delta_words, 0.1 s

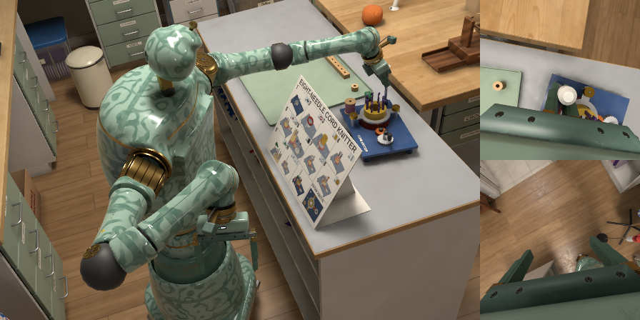R -145 958 690, -1 91 -42, -100 -1 -1, 110. L 384 1100 1528, 39 92 9, 24 0 -97, 9. Base. Camera 1241, -8 68 73, 99 12 0

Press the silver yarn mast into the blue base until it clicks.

R right 0 L down 3 tipaway 0 close 8 B500500500
